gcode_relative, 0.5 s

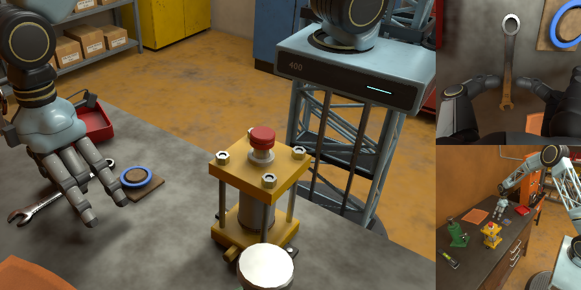R 742 -210 914, 1 5 -100, 5 100 5, 28, tips 0 -27 158, 30 124 157, 0 24 160, -30 124 157. Base. Camera 1010 342 1398, -65 -49 -58, -61 79 0

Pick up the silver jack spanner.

G91 G1 X-0.2 Y0.1 Z-9.1 A0.0 B0.0 C0.0 S28.6
